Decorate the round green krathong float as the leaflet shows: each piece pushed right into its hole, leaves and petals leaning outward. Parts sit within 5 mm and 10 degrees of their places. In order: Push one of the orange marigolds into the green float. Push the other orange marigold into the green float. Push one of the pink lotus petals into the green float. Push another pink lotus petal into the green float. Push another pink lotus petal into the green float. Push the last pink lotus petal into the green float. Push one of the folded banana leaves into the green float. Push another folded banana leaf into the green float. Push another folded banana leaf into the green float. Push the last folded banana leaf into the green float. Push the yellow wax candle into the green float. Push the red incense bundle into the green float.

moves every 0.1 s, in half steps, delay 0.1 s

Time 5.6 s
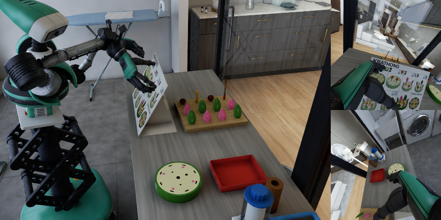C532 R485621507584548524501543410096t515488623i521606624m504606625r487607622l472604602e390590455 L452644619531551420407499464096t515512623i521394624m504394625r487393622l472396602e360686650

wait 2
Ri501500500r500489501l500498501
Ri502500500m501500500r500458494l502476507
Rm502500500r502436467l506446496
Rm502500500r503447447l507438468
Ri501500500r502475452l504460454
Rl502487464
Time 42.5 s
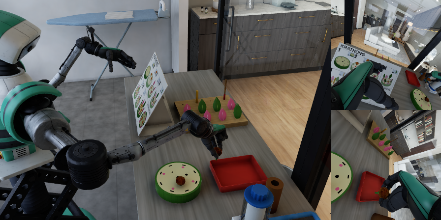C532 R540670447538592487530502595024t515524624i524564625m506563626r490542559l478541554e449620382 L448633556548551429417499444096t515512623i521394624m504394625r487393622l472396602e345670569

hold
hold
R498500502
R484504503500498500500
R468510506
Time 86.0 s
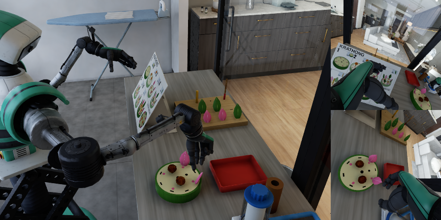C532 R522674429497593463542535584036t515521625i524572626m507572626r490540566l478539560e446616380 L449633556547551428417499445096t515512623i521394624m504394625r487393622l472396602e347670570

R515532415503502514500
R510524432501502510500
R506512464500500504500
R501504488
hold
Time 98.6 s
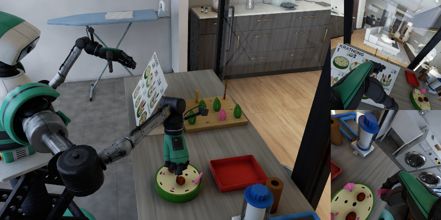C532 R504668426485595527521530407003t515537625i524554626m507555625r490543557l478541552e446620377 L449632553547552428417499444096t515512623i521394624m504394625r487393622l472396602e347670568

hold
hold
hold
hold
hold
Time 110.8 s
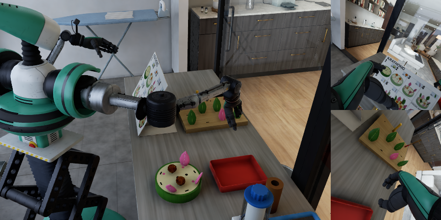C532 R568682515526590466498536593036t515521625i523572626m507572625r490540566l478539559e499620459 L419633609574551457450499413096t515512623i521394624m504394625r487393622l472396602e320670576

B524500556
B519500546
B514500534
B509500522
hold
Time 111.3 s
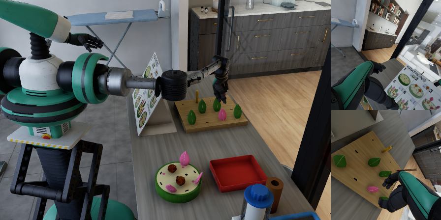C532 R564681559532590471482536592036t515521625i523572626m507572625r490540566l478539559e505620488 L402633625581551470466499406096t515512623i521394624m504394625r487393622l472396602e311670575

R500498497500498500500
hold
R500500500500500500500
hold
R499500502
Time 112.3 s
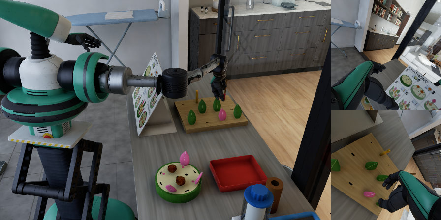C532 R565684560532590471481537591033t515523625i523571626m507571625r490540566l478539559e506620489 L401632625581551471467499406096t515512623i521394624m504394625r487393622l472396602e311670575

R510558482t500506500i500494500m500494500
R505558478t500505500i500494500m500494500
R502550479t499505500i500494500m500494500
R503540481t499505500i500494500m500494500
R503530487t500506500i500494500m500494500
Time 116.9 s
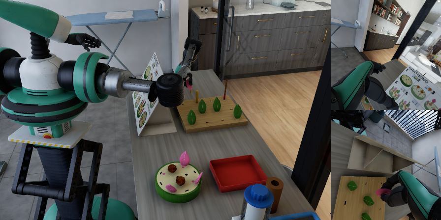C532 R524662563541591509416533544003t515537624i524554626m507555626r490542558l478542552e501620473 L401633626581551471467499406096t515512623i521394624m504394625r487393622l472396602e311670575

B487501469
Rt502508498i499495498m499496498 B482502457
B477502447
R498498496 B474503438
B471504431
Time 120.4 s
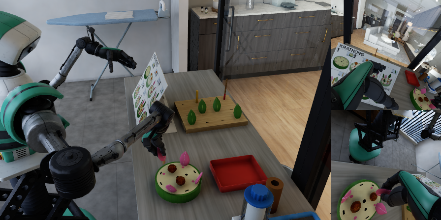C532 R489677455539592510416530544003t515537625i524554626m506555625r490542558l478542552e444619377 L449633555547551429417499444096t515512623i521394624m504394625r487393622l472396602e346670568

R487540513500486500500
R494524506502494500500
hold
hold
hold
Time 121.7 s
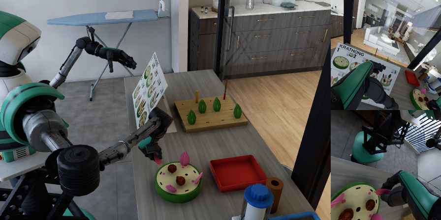C532 R486684457537592515412530536003t515537625i524554626m506555625r490542558l478542552e445620378 L449633555547551429417499444096t515512623i521394624m504394625r487393622l472396602e346670568

R504536506500502504500
R502538504
R500530502
R500518500
hold
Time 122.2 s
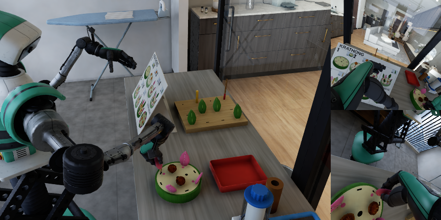C532 R487692458535593514411528537002t515537624i524554626m506555625r490542558l478542552e447620380 L449633555547551429417499444096t515512623i521394624m504394625r487393622l472396602e346670568

hold
hold
R500500502498500502500
hold
R500504502
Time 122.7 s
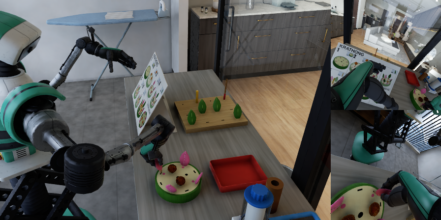C532 R487692458535593513411528537002t515537624i524554626m506555625r490542558l478542552e448620380 L449633555547551429417499444096t515512623i521394624m504394625r487393622l472396602e346670568

R500508500
hold
R500502500
R500500500
hold
R500500500
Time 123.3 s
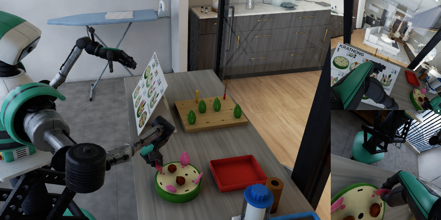C532 R487693458534593513411528537002t515537624i524554626m506555625r490542558l478542552e448620381 L449633555547551429417499444096t515512623i521394624m504394625r487393622l472396602e346670568

R500506500
R500512500
R500516500
R500516500
R498514500
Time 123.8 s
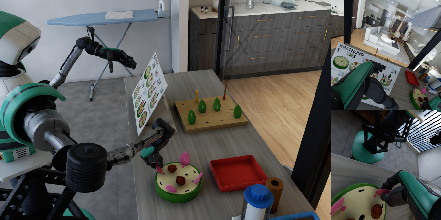C532 R487697458534593513411528537002t515537624i524554626m506555625r490542558l478542552e449621381 L449633555547551429417499444096t515512623i521394624m504394625r487393622l472396602e346670568

R498512500
hold
hold
hold
R500498500t500506498i499496499m500498499
R500496500t500502500i500499500m500499500
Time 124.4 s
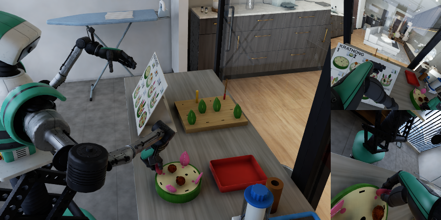C532 R487698458535593513411528537003t515537624i524554626m506555625r490542558l478542552e449621381 L449633555547551429417499444096t515512623i521394624m504394625r487393622l472396602e346670568

R500494500t500499500i500501500m500501500
R498494500t500499500m500501500
R498492502t500498500i500502500m500502500
R496488502t500498500i500503500m500503500
R490474503t500495500i500507500m500506500r500500501l500499501
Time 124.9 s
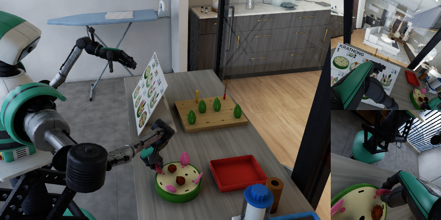C532 R486696458535593513411528537008t514534625i524556626m506558625r490542558l478542552e449620381 L449633555547551429417499444096t515512623i521394624m504394625r487393622l472396602e346670568

R488458503500504502500t501490500i500512500m500511500r500498503l500498504
R494442496496518504500t501486500i500516500m500514500r500497504l500500503
R501434486494532504500t501490500i500512500r500499505l500500503e485500485
R509444479492544506500r500500504l500500503e483504485
R516462473490552507500r500501504l500500502
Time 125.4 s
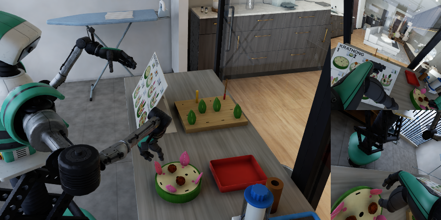C532 R486682456534594502420527554037t515521625i524573626m506573625r490540563l478540556e444620377 L449633555547551428417499444096t515512623i521394624m504394625r487393622l472396602e346670568

R522476471489556509500r500500502
R524482469489556511500r500500502l501500501
R522486467491556512500
R524488467493554512500
R524490467493554512500l500499501
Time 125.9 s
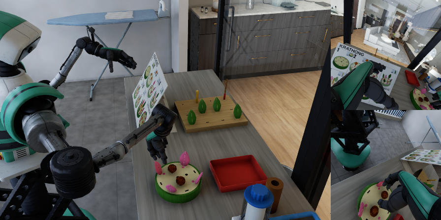C532 R491677446518596479455527585038t515520625i524573626m506573625r490540566l479540558e442619376 L449633555547551428417499444096t515512623i521394624m504394625r487393622l472396602e347670568

R526494465495554512500
R528496464495556512500
R528496462497556514500
R528496460499554514500e488506491
R531498456499554514500
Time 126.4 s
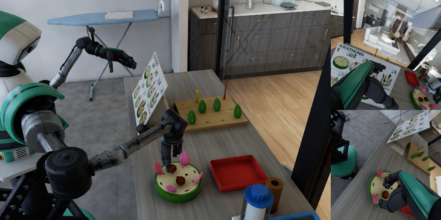C532 R498676436492596472501528596038t515520625i524573626m506573625r490540566l478539559e440619374 L449633555547551429417499444096t515512623i521394624m504394625r487393622l472396602e346670568

R533500454501554512500
R531502452503552512500
R531500450503544510500
R529500454502532508500
R518500473500518504500
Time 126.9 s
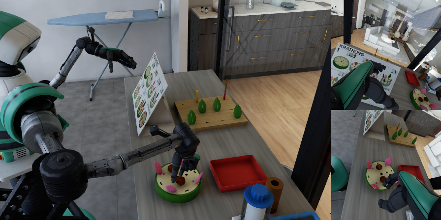C532 R505676423471594482539529588038t515520625i524573626m506573625r490540566l478539559e438619373 L449633555547551429417499444096t515512623i521394624m504394625r487393622l472396602e346670568

hold
R500500500
hold
hold
B503500507
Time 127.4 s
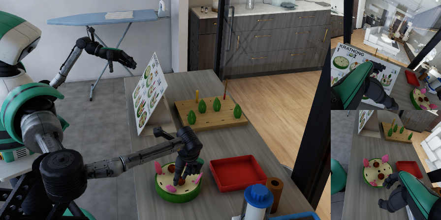C532 R506676422471594482541529586038t515520625i524573626m506573625r490540566l478539559e438619373 L449633555547551429417499444096t515512623i521394624m504394625r487393622l472396602e347670568

B508500518
B514500531
B520500543
B525501554
B528501562
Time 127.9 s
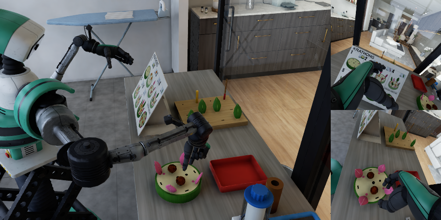C532 R517676448473594479529529591038t515520625i524573626m506573625r490540566l478539559e456619391 L443632572557552436425499434096t515512623i521394624m504394625r487393622l472396602e340670572

R500498502 B530501569
B532501573
B534502575
B534502574
B532501570
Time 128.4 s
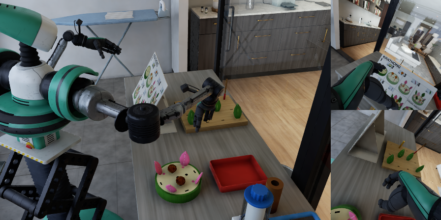C532 R529676506480594472503529596038t515520625i524573626m506573625r490540566l478539559e486619434 L424633605572551453446499416096t515512623i521394624m504394625r487393622l472396602e325670577

B529501565
B525501557
B520500546
B515500535
B510500523
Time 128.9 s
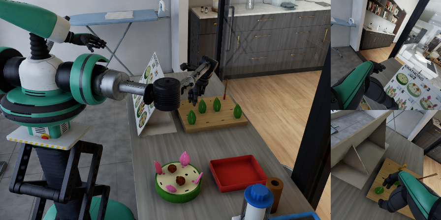C532 R528676549486594468484530594038t515520625i524573626m506573625r490540566l478539559e499619469 L405633625580551468464499407096t515512623i521394624m504394625r487393622l472396602e313670578

hold
hold
hold
hold
hold
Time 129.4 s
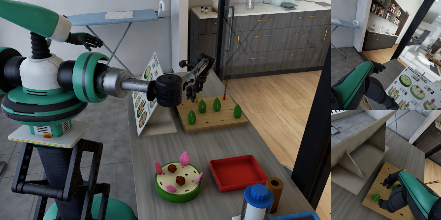C532 R527676551487594469483529594038t515520625i524573626m506573625r490540566l478539559e500619472 L403632626580551470465499406096t515512623i521394624m504394625r487393622l472396602e312670578

hold
hold
hold
R498516499t500504500i500496500m500497500
R498534499t500506500i500494500m500495500
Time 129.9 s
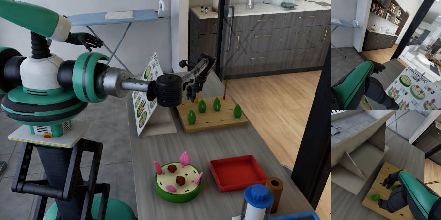C532 R527677551487594469483529594037t515521625i524573626m506573625r490540566l478539559e500619472 L403632626580551470465499406096t515512623i521394624m504394625r487393622l472396602e312670578

R498546496500498500500t500506500i500494500m500495500
R499554492t500506500i500494500m500495500
R500558487t500505500i500494500m500495500
R501558486t500505500i500494500m500495500
R503552484t499505500i500493500m500495500
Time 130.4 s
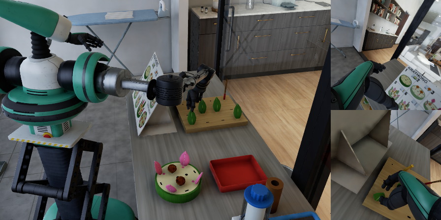C532 R527692549487594468482529594019t516530625i524563626m506565626r490540566l478539559e500619473 L403633626580551470465499406096t515512623i521394624m504394625r487393622l472396602e312670578

R503542484t499505500i500493500m500495500
R501534486t500506500i500493500m500495500
R500526490t500506500i500493500m500494500
R501514496t500506500i500493500m500494500
Rt500501499i499497499m500494499
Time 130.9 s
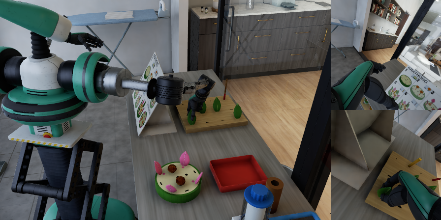C532 R527700546487594468482529594004t515536625i525554627m506556626r490540566l478539559e500619473 L403633626580551470465499406096t515512623i521394624m504394625r487393622l472396602e312670578

Rt500501499m500494500
Rt500508498i499495499m500499499
Rt501514496i499494498m500499498r500500497l501500498
hold
Rt501512497i498494498m500497499r500500497l501501497
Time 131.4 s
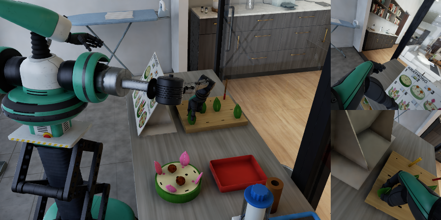C532 R527700546487594468482529594002t515537625i525553626m506555625r490540564l479539558e500619473 L403633626580551470465499406096t515512623i521394624m504394625r487393622l472396602e312670578

Rm500497499r500500497
R500498500i498493498r500500497l500500498
R500490500r500500497l500500498
R500480500
R500470500m499496498r500501498l500501498
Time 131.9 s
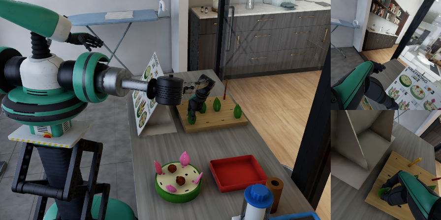C532 R527698546487594468482529594002t515537625i525553627m507555626r490540560l479540554e500619472 L403633626580551469465499406096t515512623i521394624m504394625r487393622l472396602e312670578

R499466502502502501500
R500462503502514501500
R502460504500528500500r500501499l500500499e491504480
R503466505500542500500e487502474
R502474507503550500500
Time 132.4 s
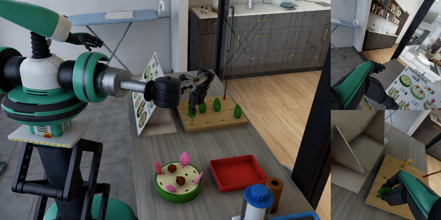C532 R528689547481594472501528596002t515537625i524553626m506556626r490541558l478541553e498619467 L403632626580551469465499406096t515512623i521394624m504394625r487393622l472396602e312670578

R502478507503552500500r499501499
R502480507502554501500
R501482508500554500500
R501484508501554498500
R501484508501554498500
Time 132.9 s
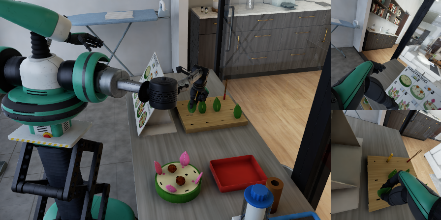C532 R528684550471595486548527583002t515537625i524553626m506556626r490542558l478541552e495615462 L403633626580551469465499406096t515512623i521394624m504394625r487393622l472396602e312670578

R499486507503554500500
R499486507502554501500
R501486508500552500500e498496499
R500486510498552499500e502498504
R500486510500554500500e503498505
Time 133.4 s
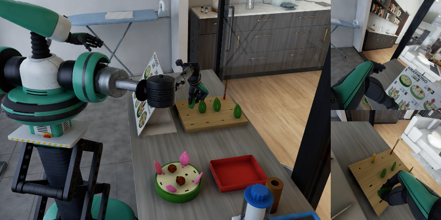C532 R528680552470595501583526550002t515537625i524553626m506556626r490542558l478541552e493613461 L403633626580551470465499406096t515512623i521394624m504394625r487393622l472396602e312670578

R500488510500554500500e507498511
R498488512500554500500e510500516
R497488513500554500500e514504521
R497488513500554500500
R499488514498554499500
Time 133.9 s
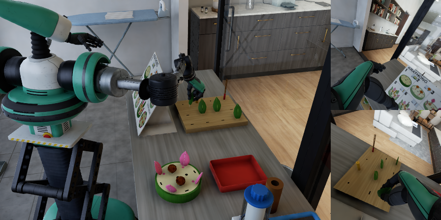C532 R528677556475596516597525502002t515537625i524553626m506556626r490542558l478541552e496613465 L403632626580551470465499406096t515512623i521394624m504394625r487393622l472396602e312670578

R500488516498554499500
R498486519499554502500
R498486522499550502500
R500486526498542499500
R500486528498534499500
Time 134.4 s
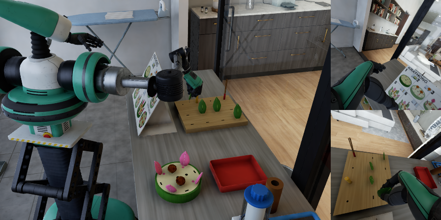C532 R528673562486596524587523457002t515537625i524553626m506556626r490542558l478541552e502615477 L403633626580551470465499406096t515512623i521394624m504394625r487393622l472396602e312670578

R498490519500520500500
hold
hold
R501500498
B497500493
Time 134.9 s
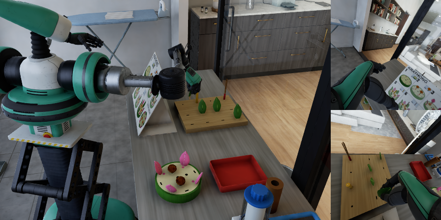C532 R528672564489596525583523450002t515537625i524553626m506556626r490542558l478541552e503616481 L403632626580551470465499406096t515512623i521394624m504394625r487393622l472396602e312670578

B491500481
B485501468
B480502456
B475502445
B471503437
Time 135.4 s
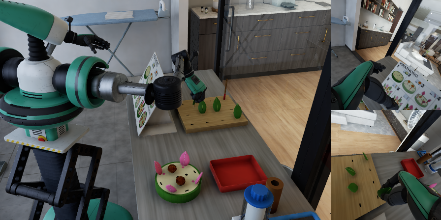C532 R533672535492596526576523439002t515537625i524553626m506556626r490542558l478541552e496616455 L417633613575551459453499412096t515512623i521394624m504394625r487393622l472396602e320670577

B469503431
B467504427
B466504425
B467503426
B469503431
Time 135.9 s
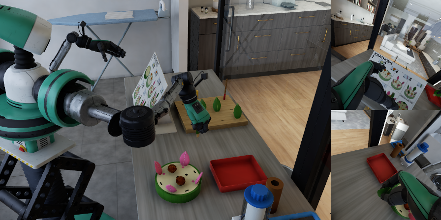C532 R528672475500596528556523421002t515537625i524553626m506556626r490542558l478541552e471616408 L438632581561551440430499428096t515512623i521394624m504394625r487393622l472396602e335670574

B471503438
B475502446
B481501457
B486501469
B492501483
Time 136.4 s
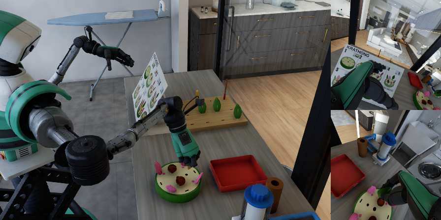C532 R515672435505596527541523412002t515537625i524553626m506556626r490542558l478541552e448616381 L447632557549551430418499442096t515512623i521394624m504394625r487393622l472396602e344670569

hold
hold
hold
hold
hold
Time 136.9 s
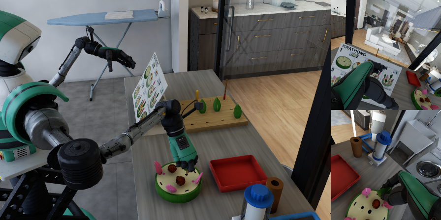C532 R515672434505596527540523411002t514537625i524553626m506556626r490542558l478541552e446616380 L447633557548551429418499443096t515512623i521394624m504394625r487393622l472396602e345670568

hold
hold
Rt503511497
hold
hold
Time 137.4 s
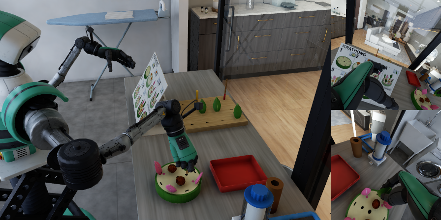C532 R515672434505596527540523411002t515537625i524553626m506556626r490542558l478541552e446616380 L447633557548551429418499443096t515512623i521394624m504394625r487393622l472396602e345670568

R498508494502506500500
R499520488502514502500
R499538486504518504500
R499550488504516504500
R499556492502510502500
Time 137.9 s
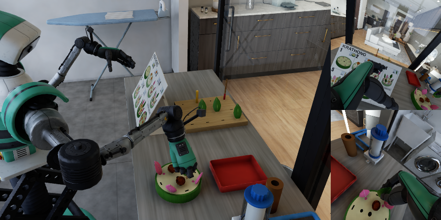C532 R515680432506596528529526408002t515537625i524553626m506556626r490542558l478541552e447617380 L447633556549551429418499443096t515512623i521394624m504394625r487393622l472396602e345670568

R498554496
R498544500
R500532500
R500518500
hold
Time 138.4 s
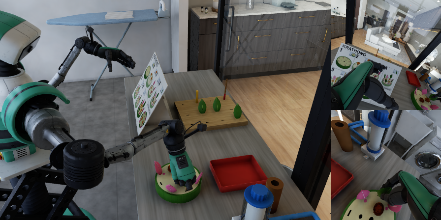C532 R515690431506596528528526407002t515537625i524553626m506556626r490542558l478541552e448617381 L447633556548551429418499443096t515512623i521394624m504394625r487393622l472396602e345670568

hold
R498498500
hold
hold
R498502500502500500500
R498506500
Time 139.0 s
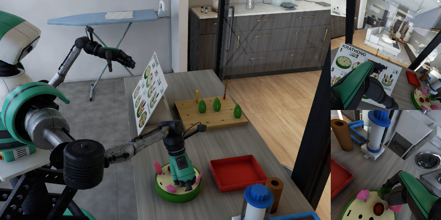C532 R514691431506595529528526408002t515537625i524553626m506556626r490542558l478541552e448617381 L447633556549551429418499443096t515512623i521394624m504394625r487393622l472396602e345670568

R498508500
hold
hold
R500500500
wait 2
R500506500500498500500
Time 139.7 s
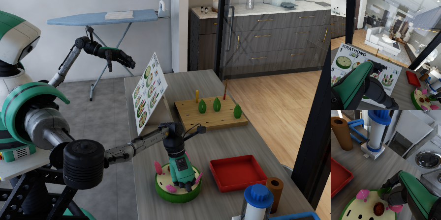C532 R514692431506595529528526408002t515537625i524553626m506556626r490542558l478541552e448617381 L447633556549551429418499443096t515512623i521394624m504394625r487393622l472396602e345670568

R500512500502498500500
R500516500
R500516500
R500514500
R500510500
